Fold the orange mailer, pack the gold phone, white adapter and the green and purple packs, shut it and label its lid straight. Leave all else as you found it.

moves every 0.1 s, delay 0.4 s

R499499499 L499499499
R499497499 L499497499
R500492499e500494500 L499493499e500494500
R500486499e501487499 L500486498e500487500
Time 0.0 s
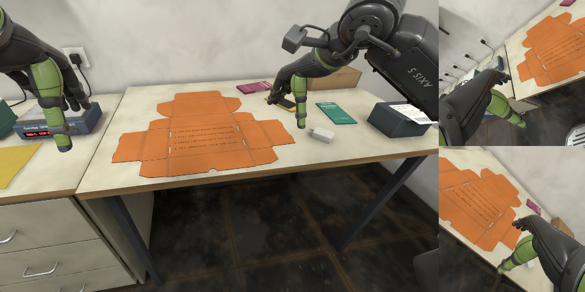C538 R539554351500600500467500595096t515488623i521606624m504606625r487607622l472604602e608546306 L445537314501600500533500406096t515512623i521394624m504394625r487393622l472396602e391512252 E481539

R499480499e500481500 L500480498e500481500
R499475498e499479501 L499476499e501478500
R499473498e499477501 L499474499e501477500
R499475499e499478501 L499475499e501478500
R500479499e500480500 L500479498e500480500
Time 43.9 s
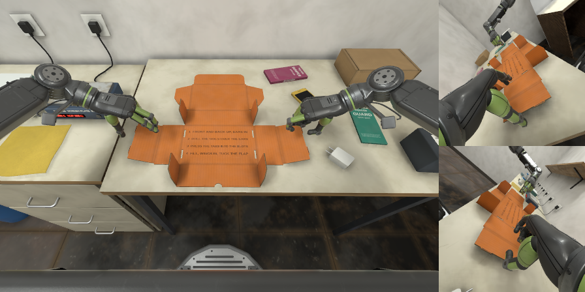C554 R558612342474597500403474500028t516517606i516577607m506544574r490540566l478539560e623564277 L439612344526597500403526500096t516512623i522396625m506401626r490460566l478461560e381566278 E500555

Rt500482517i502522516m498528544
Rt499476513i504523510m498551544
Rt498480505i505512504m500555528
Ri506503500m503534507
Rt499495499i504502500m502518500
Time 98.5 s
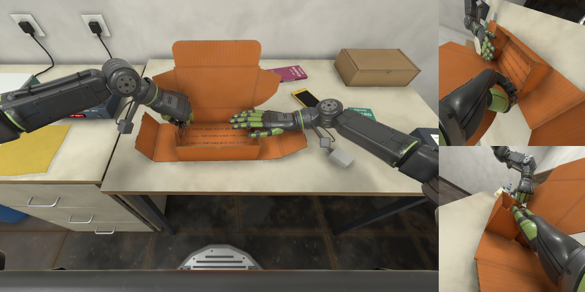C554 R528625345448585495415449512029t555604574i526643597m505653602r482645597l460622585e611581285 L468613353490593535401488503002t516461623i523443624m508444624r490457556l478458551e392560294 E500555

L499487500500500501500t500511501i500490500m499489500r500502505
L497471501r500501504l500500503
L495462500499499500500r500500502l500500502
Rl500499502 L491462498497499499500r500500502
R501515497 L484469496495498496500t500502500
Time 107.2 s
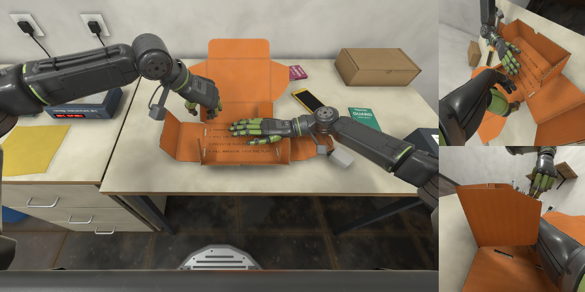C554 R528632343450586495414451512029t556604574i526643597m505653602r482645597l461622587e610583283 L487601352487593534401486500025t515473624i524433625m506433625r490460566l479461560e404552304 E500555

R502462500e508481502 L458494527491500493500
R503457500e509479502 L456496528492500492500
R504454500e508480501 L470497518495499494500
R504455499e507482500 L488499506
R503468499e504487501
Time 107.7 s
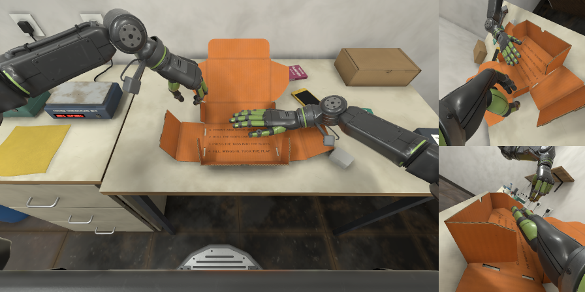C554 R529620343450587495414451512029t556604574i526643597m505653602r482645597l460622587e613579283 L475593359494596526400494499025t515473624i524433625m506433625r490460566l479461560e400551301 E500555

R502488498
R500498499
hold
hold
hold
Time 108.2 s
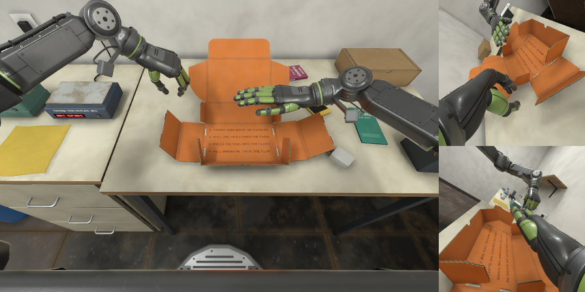C554 R531600343450587495414451512029t556604574i526643597m505653602r482645597l461622587e617569283 L465592365500598520400501499025t515473624i524433625m506433625r490460566l479461560e398553300 E500555

Rt501500500i500499501l500501499
Rt516486508i500493508m500495504r501495505
Rt522459526i499483516m501485513r502464522l501487510
Rt506429542i498474521m501469520r505416512l508446517
Rt466411543i498475518m502466518r507404471l516421492
Rt445422526m501469510r506434450l516435463
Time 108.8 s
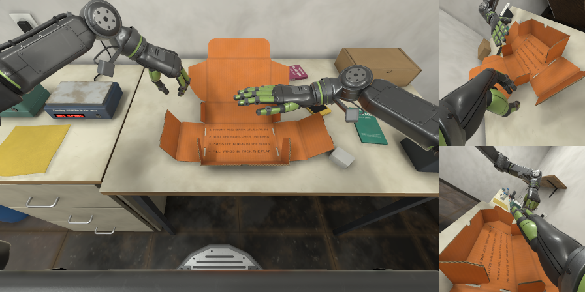C554 R531600343450587495414451512030t559601576i526641599m505652603r482644598l461622587e617569283 L465592365500598520400500499025t515473624i524433625m506433625r490460566l479461560e398553299 E500555

Rt453454509i499487506r503477459l515470460
Rt476475498m500491501l506496477
Rt491490497r500500498l500500494
Rt493495498r500500496l501501496
Rl501500498
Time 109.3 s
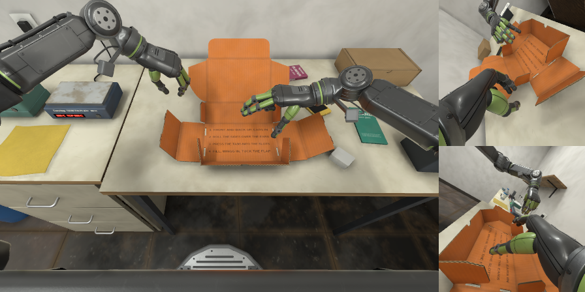C554 R531600343450587495414451512093t535503626i524612622m506611625r490541576l477540574e617569283 L465592365500598520400500499025t515473624i524433625m506433625r490460566l479461560e398553299 E500555

R497498499500500498500t496512502i500485502m500491500
R492496500501500491500t498515502i500483502m500488500
R487495500502499484500m500488500
R485494500502499482500t500507500i500496500m500495500
R485494501502499482500i500499500m500495500
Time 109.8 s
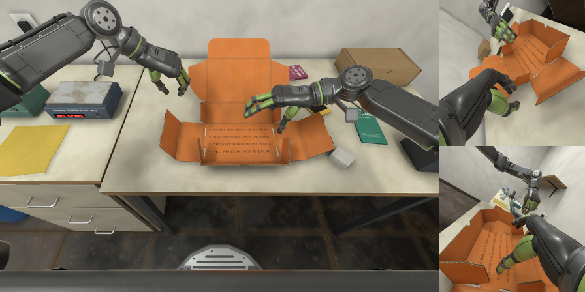C554 R531600343450587495414451512096t516488623i524606624m506606625r490540567l479539560e617569283 L465592365500598520400500499025t515473624i524433625m506433625r490460566l479461560e398553299 E500555

R485494501502499482500t500505499m500499500
R485496500502499482500t500515498i500495500m500494500r500501498l500501498e482478521
R487501500502500484500t500499499i500500499m500498500r500501500l500501500e482481519
R490510500502500487500t500506500i500495500m500493500r500500499l500500499e483489516
R494525499501499491500t500491500i500503500m500501500r500500501l500500501e489502509
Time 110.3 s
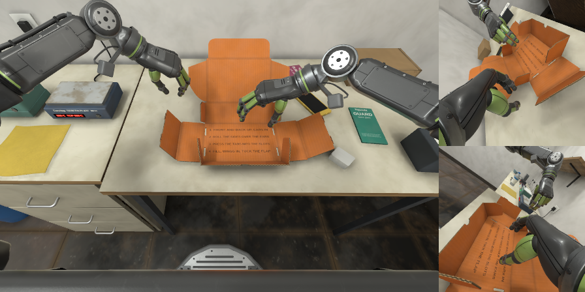C554 R525599344477597497403477509071t515505626i524590626m506592625r490540566l479539560e613561290 L465592365500598520400500499025t515473624i524433625m506433625r490460566l479461560e398553299 E500555

R497534499i500502500m500501500e492512505
R499540498500500499500e494519502
R500537498e495518501
R501529499e497513500
R501519499
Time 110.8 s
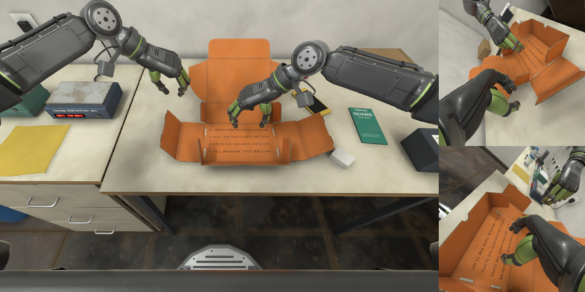C554 R520606344500600500400500508064t515509625i524587626m506588625r490540566l479539559e605554299 L465592365500598520400501499025t515473624i524433625m506433625r490460566l479461560e398553299 E500555

R500510499
R500505499
R501505499500500499500
R497505499
R489505499m500502501
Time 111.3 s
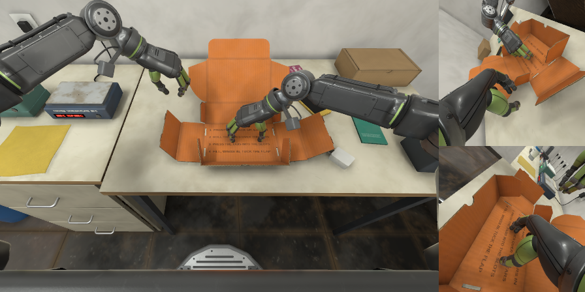C554 R520622344500600500400500508070t515504625i524589625m506589625r490540566l478540560e603562299 L465592365500598520400500499025t515473624i524433625m506433625r490460566l479461560e398553299 E500555

R480505499
R476505498i500504500m500504501
R475505497i500505500m500505501
R475505497i500506500m500506501
R475505498i501507500
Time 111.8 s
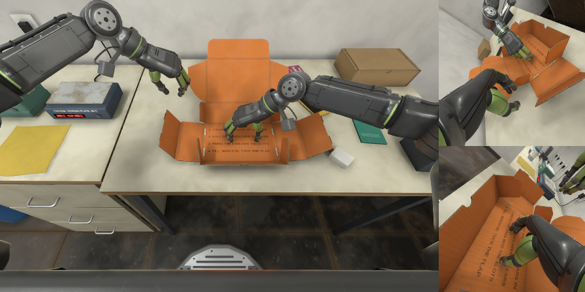C554 R517622345499600500400499508067t515504625i524586625m506586625r490540566l478540560e601563300 L465592366500598520400500499025t515473624i524433625m506433625r490460566l479461560e398553300 E500555

R476505498i501508500m500507501
R479505498i501508500e481499510
R488505498m501507501
Ri500505500
R500505497i500502500m501507502
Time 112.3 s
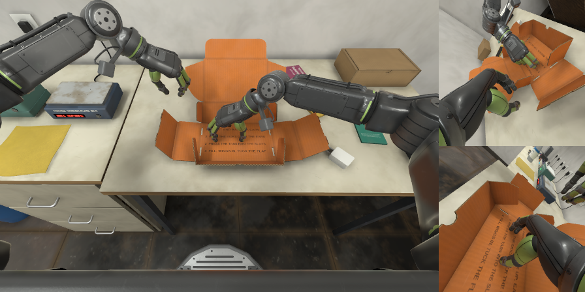C554 R504622345499600500400499508068t515504625i524587625m506587625r490540566l478540560e593564305 L465592366500598520400500499025t515473624i524433625m506433625r490460566l479461560e398553300 E500555

Ri500499500
Ri500497500
Ri500496500
Ri500496500m500502501
R501508497m500501501
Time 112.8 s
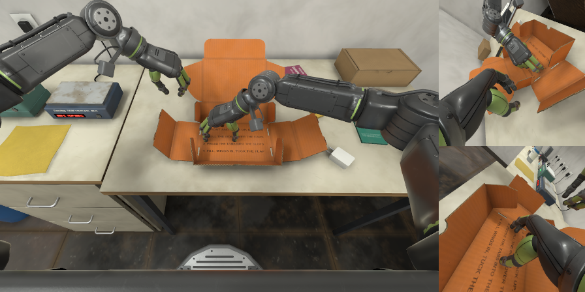C554 R500622344499600500400499508073t515504625i524594625m506591625r490540566l478540560e589563307 L465592366500598520400500499025t515473624i524433625m506433625r490460566l479461560e398553300 E500555

R502510497m500500501
R502513497
R502515498t500501500i499498500m500499501
R503516497t500508500i499496500m500495500r500500498l501500498
R504517497t501516500i499493500m500492500r500500497
Rt501515500l501500497
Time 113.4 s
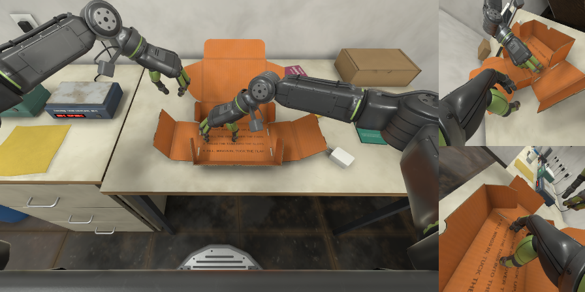C554 R499622345498600501400498508072t515504625i524589625m506592625r490540566l478540560e589563308 L465592366500598520400501499025t515473624i524433625m506433625r490460566l479461560e398553300 E500555

Rt501514500i499495500m500494500r500500497
Rt501510500i500497501r500500497l500500498
Rt500506500i500498501m500499501l500500498
Rt500502500i500499501m500500501r500500497l500500498 Lt500498500i500501501m500503500
R504518497t500500501i500500501m500501500r500501498l500501498 L506503500t500496499i500501500m500502499
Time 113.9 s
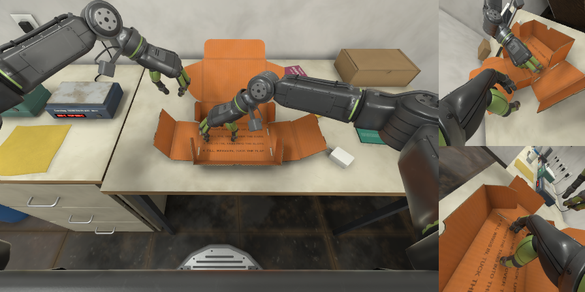C554 R499622345498600500400498508066t515506624i524587625m506587624r490540563l479540557e589564308 L465592366500598520400501499025t515473624i524433625m506433625r490460566l479461560e398553301 E500555

R504518497t500499500r500501500l500501500 L514508500t500498500m500502500
Ri500501500m500502501l500500501 L519512501499501500500t500496499i500502499m500502499
Rt500499500r500500502l500499502 L520512502t501491498i500505499m500504499r500500497l500500498
Rr500500503l500499502 L519512501t500501500i500499500m501500500r500500499l501500500e510503506
Rt500498500l501499502 L519512500t500498500i500501500m500502500l500500499e510502506
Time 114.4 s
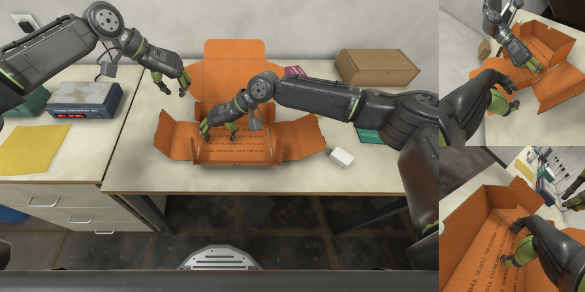C554 R499622345498600500400498508064t515507625i524587625m506587625r490541560l479540554e589564309 L468594366500598520400501499021t515471624i524434625m506435625r490460566l479461560e400554302 E500555

Rl501500502 L517513501t499501502i500502501m500502501r500500502l500500501
Rr500500501 L514515501i500503501r500500501
Rr500500501 L509516500i500503500
R505518497l500500501 L504519500i500502500
L501515500
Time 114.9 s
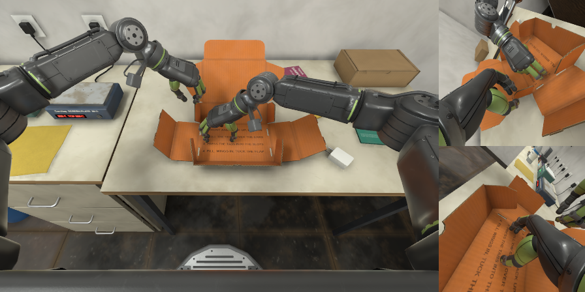C554 R499623345498600500400498508065t515507624i524587625m506587625r490541563l479539557e588564308 L477601367500598519400500500016t515467624i524436625m506438625r490460565l479461559e404556305 E500555

Rr500500501 L500507500
hold
Lt500496499i500503500m500502500
Lt500493499i500505500m500505500
Li500505500m500505500
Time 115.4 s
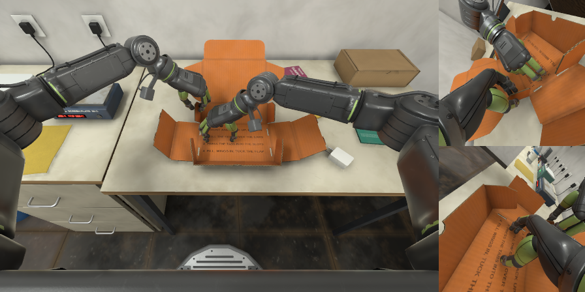C554 R499623345498600500400498508065t515507624i524587625m506587625r490541564l479539558e589564308 L480609367500598519400500500012t515467625i524440625m506440625r490460566l478461560e407561306 E500555

Li500506500m500505500
Li500506500m500505500
L501500494502500500500t501495498i499503498m500503498
L502500485504500500500t502486495i498505497m500505496r500500497l501500498
L502502479506500500500t503478491i498507496m499508495
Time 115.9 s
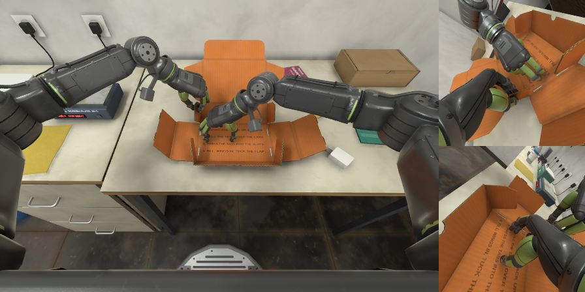C554 R499623345498600500400498508065t515507624i524587625m506587625r490541565l479539558e589564308 L480609367500598519400500500002t515461624i524444626m506444626r490460566l478461560e407561306 E500555

L502505479506500500500r500500497l501499497e484498490
L502507479506500500500i498509496m499509496r500500497l501500497
L502510480505500500500r500500497
L502514481505500500500r500500497l500500498
R504518498499500497500 L503519479504501500500r500500497l500500498
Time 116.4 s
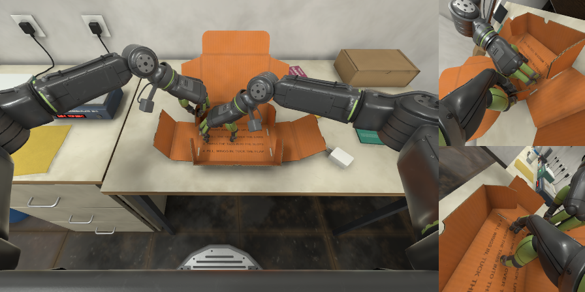C554 R499622345498600500400498508065t515507624i524587625m507587625r490541565l479539558e588564308 L481610361500597526400500500000t515459624i523446625m506446624r490460563l479461558e403561303 E500555

R503518498 L504517484503502501500
L505513490r500499497l500499498
hold
hold
L506512491t506474489i499506497m500509496r499499499l500499499
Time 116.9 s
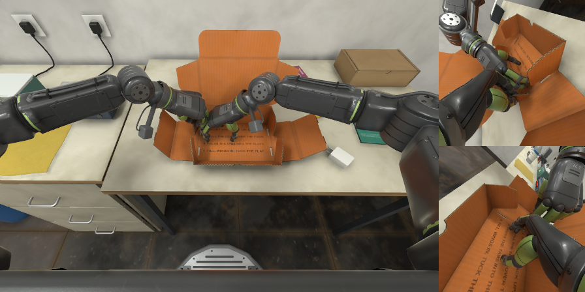C554 R500622345498600502400497508065t515508624i524588625m506588625r490541565l479539558e590564308 L481613354501593538400502498000t512462624i522452623m505448624r490460559l479461554e396562297 E500555

L506513491t507465482i498510495m500513493
L506514491t508463481i498511494m500514492r500498499l500499499
L506514492
Lt510463480
hold
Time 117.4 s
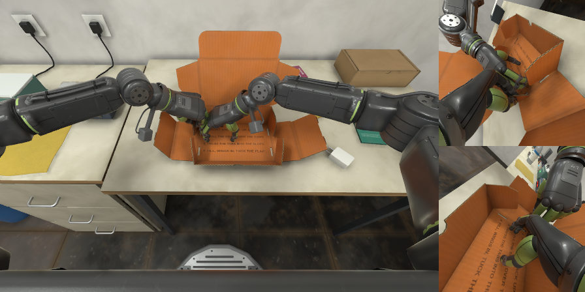C554 R499622345498600503400497507065t515507624i524588625m506588625r490541565l479539558e590564308 L481613353502592538400503498000t511462624i521452623m504448624r490459557l478459552e395562297 E500555

hold
R507512498
R510507498
R516503498
R521499498m500497500 L505512495
R523495499t500498500r500499501l500500501 Li500513493
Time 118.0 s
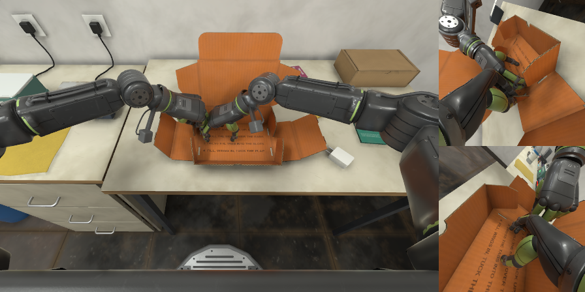C554 R500622345498600502400497508065t515508624i524588625m506588625r490541565l479539558e590564308 L481614353502593538400503499000t510463624i519453623m503449624r490457556l478458551e395562297 E500555

R521490500 Lt508466483i500516492
R513487499
Ri500501500
R501497499
R500499500
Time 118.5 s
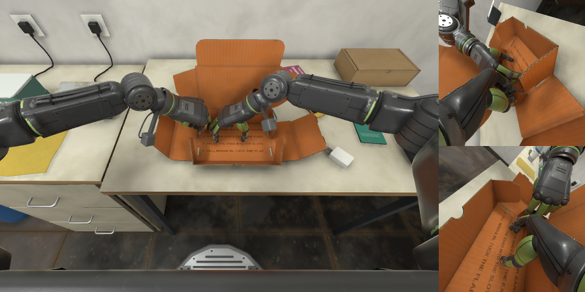C554 R508621344500600501400500508069t515505624i524589625m506589625r490540565l479539559e594563305 L482615351501593537400501500000t513461623i524449624m503449623r490457556l478458551e395563296 E500555

L500499500500500500500t507466482i497517491
hold
hold
R500499498
hold
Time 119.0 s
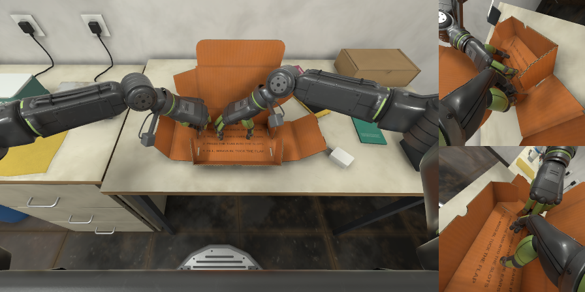C554 R511618344500600500400500508070t515504624i524590625m506589625r490540566l479539559e597561304 L482615351501593538400501500000t512460624i522449624m503449623r490457556l478458551e395563296 E500555

R501497499
R501489500
R503480500
R505472500
R505472499
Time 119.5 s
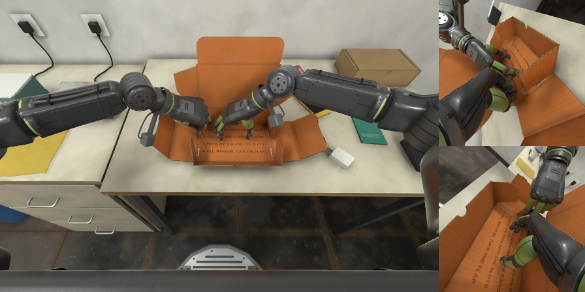C554 R511618344501600500400501508070t515504624i524590625m506589625r490540566l479539559e597561303 L482615351501592538400501500000t512460624i521449624m503448623r490457556l478458551e395562296 E500555

R503484498
R501495499
hold
Lt507466482i497518490
R500493499
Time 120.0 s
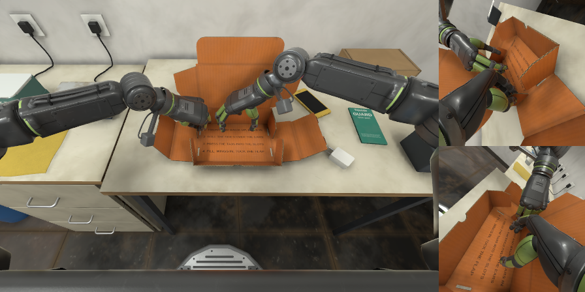C554 R512607344501600500400501508070t515504624i524590625m506589625r490540566l479539559e599557303 L482615351501592538400501500000t512460624i521449624m503448623r490457556l478458551e395562296 E500555

R501477499501500501500 L500502499
R503464497502500503500e505484498 L500503498
R506466494504499505500
R509476492506499508500 L498503499
R514490490507499511500 L493503499
R516497488509498513500 L488503499
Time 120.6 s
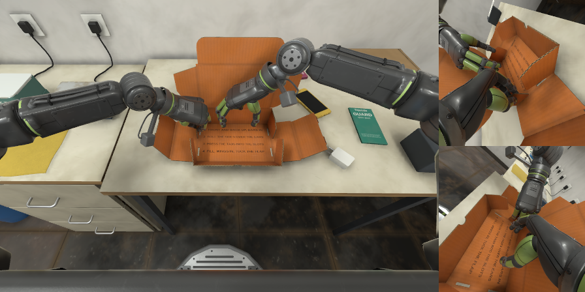C554 R513599344499600501400499508070t515504624i524590625m506589625r490540566l479539559e601553302 L482615350501592538400501500000t512461624i523450624m503449623r490457556l478458551e395563296 E500555

R517502487510498514500 L485503500
R516503487510498514500 L483503500
R516503487510498514500 L482504500i495518490
R516503487511498514500 L482504500
R516504487511498514500 L482504500
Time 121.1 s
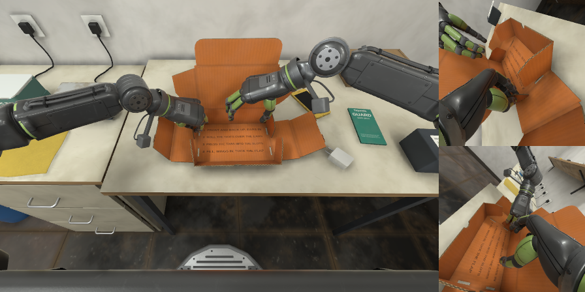C554 R518593340481597514402480504070t515504624i524590625m506589625r490540566l479539559e611555293 L479616350501592539400501501000t512461624i523450624m503448623r490457556l478458551e393563294 E500555

R514503488509499513500 L482504500
R508501494505499507500 L482504500
R501500498502499502500 L484504501
L489504501
Lt508466482m501516491
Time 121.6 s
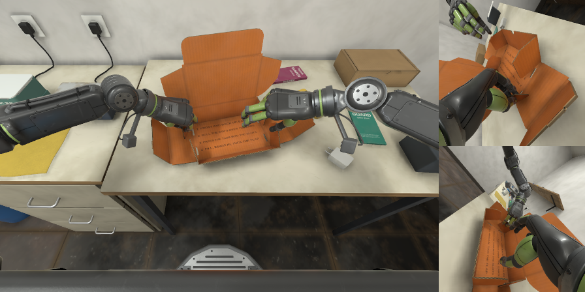C554 R527595334456585531410456495070t515504624i524590625m506589625r490540566l479539559e624564275 L471616351502592539400501501000t512461624i523450624m503447623r490457556l478458551e389562290 E500555

hold
R500499499 Lm501515492
Lt508466482m499513494
hold
R500499499 Lm501516491
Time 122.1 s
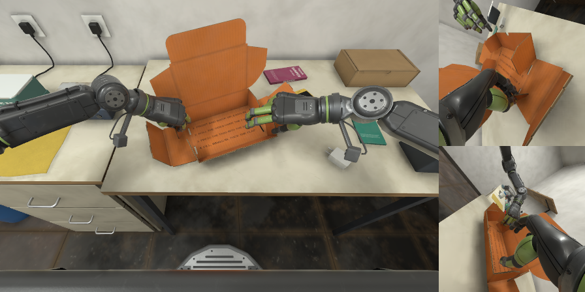C554 R528595334453582533412452493070t515504624i524590625m506589625r490540566l479539559e626566270 L467616351502592539400501501000t512461624i523451624m505448623r490457556l478458551e386562287 E500555

R500499499 Lt510465482m503518489
hold
Lm500515491
Lm499513493
hold
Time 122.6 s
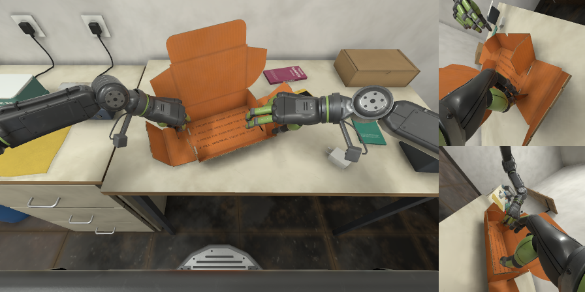C554 R528595334453582533412452493070t515504624i524590625m506589625r490540566l479539559e626566270 L467616351501592539400501501000t512461624i522451624m503447624r490457556l478458551e386562287 E500555

Rt509504501i500505499m500502500
Rt535523498i501516497m500514501r499500511l500499503 Lm502517489
Rt554549484i502538486m500534498r497515540l499502522
Rt547570466i502541479m499554483r492561553l491529543
Rt512576454i501531480m498543481r493595527l482572531 Li496518489m499514492
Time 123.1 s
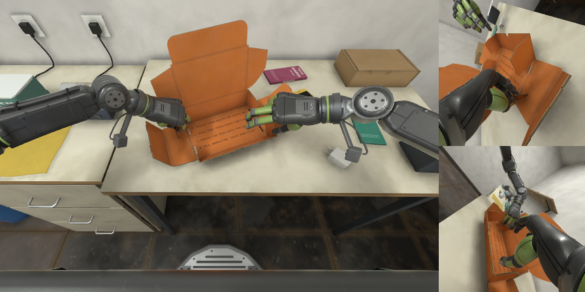C554 R528595333453582533412452493070t515504624i524590625m506589625r490540566l479539559e626566270 L467616351501592538400501501000t511461624i522451624m502447624r490457556l478458551e386562287 E500555

Rt488556462i501516487m498528481r495590491l483577506 Lm499513493
Rt482530480i501509491m499512489l487552486
Rt489510494i500506494r500517486l498519488
Rt494503500m500503497r500505495l500507494 Lt511465482i497517490m503518489
Rl500504495
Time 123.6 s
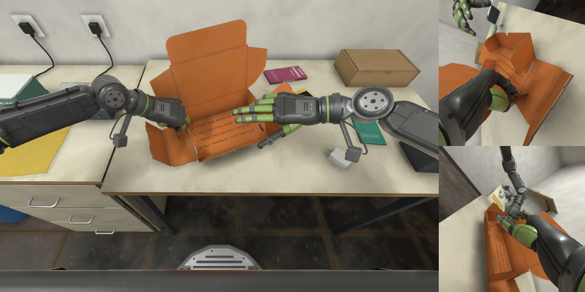C554 R528595333453582533412452493040t573584587i526636604m505644611r483613619l467586605e626566270 L467616351501592538400501500000t513461624i522451623m507448623r490457556l478458551e386562287 E500555

Rt503497502i500498503m500500501
Rt519476515i499488512m501491508r500488511l500498501 Li497518490m500515491
Rt518446534i498475522m501477517r503443523l503475516
Rt491419545i498467523m502461520r506405498l512434511 Lm499514492
Rt446407535i498476515m501463514r507412458l517422479 Lm498513493
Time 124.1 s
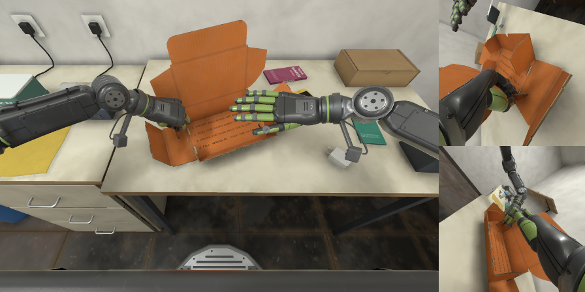C554 R528595333453582533412452493031t557603576i526643597m504654602r482645597l460622586e626566270 L467616351501592538400501500000t512461624i522450623m505448624r490457556l478458551e386562287 E500555

Rt447435518i499485507l513444461
Rt460464501l508481464
Rt485486497r500499492l504499485 Lm496511494
Rt492499499i500498500m500497500r500501495l501501494
R500497507501499497500t496514500i500489500m500487500 Li496519489m497512493
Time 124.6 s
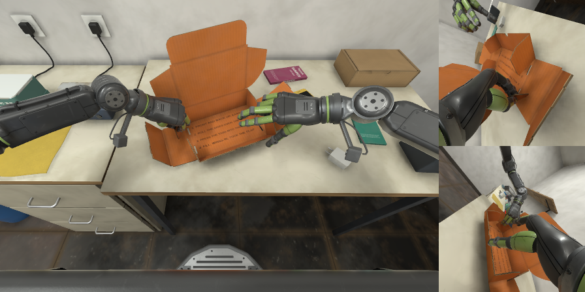C554 R528595333453582533412452493092t532501626i524607624m506609625r490540577l475540576e626566270 L467616351501592538400501500000t513461624i522450623m509448624r490457556l478458551e386562287 E500555

R500495518501497492500 Lt511466482m501517490
R499494526501495490500t499512500m500487500l501500500 Lm502519488
R499493527502494489500t500505500i501492499m500488500e484493530
R500493526502494489500t500505500i500496500m500495500e484491528 Lm500516491
R500493526502494489500i500495500m500495500e482490528 Lm499513493
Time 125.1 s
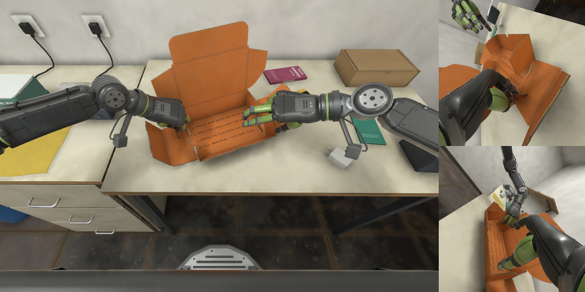C554 R528594336455583533411455492084t515498625i523595627m506599625r490540567l478539560e625565271 L467616351501592538400501500000t511461624i522450623m501447624r490457556l478458551e386562287 E500555

R500494526502494489500t500505500i500499500m500499500
R500494526502495489500t500501500 Lm499515491
R500494526502495489500t500505500i500498500m500498500 Lm502518489
R500494526502495489500t500499500
R500494525502494489500 Lm499514492
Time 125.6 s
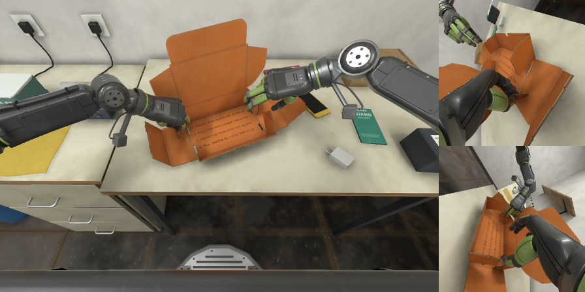C554 R529591352470590532405476479062t515509624i523586625m506586625r490540566l479539560e615560289 L467615350501592538400501500000t512461624i522450623m502447624r490457556l478458551e386562287 E500555

R500494525502494489500t500502500i500498500m500498500
R501496522502495490500t500511500i500488500m500488500
R501499518502496492500 Lm500516490
R500503511501498495500t500502500i500499500m500499500
R500507506501499497500t501510498i500496499m500497499r500500498l500500498
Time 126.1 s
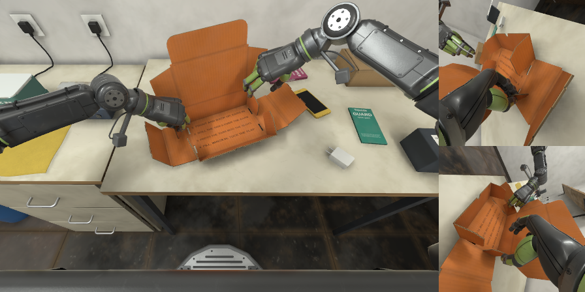C554 R529589365484593532405494470059t515510624i524584625m506584625r490540566l479539560e605556299 L467615350501592538400501500000t513461624i523450623m505448624r490457556l478458551e386562287 E500555

R500509502t500499500i500499500m501500500r500499500l500500499e497499502
R501511500500500499500t501510499i500492499m500492499r500500499l500500499e499501500 Lm499515491
R501511499t500497501i500500501m500500501
R500512499t500504500i500498500m500498500l500500501
R500512498t499498500r500500501
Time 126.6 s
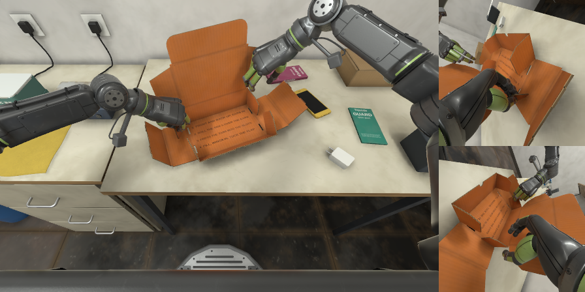C554 R530591372492594534406505465038t515522624i524575625m506576625r490540565l479539559e595553306 L467615350501592538400501500000t513461624i523450623m506448624r490457556l478458551e386562287 E500555

R500512499t499510500i500488500m500488500
R500511499
R500511499t500505499i500498499m500498499
R500510499t500499500i500499500m500499500
R500510499t501503499i500496499m500497499
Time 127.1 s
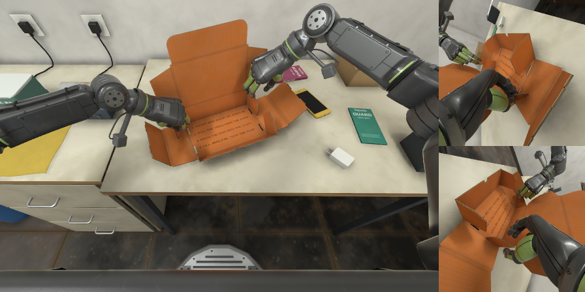C554 R530598372493594534406506465032t515524624i524571625m506572625r490540566l478539559e595555305 L467615350501592538400501500000t513461624i523450623m506448624r490457556l478458551e386562287 E500555

R500510499t502514496i499489498m500490498r500500497l501500498
R500510499t503524491i498486495m499487495l501500497
R500510499t500497501i500502501m500502501r500500501l500500501
R500510498t499498501i500501501m500500501r500500501l500500501
R500507499t499496502r500501498l500501498
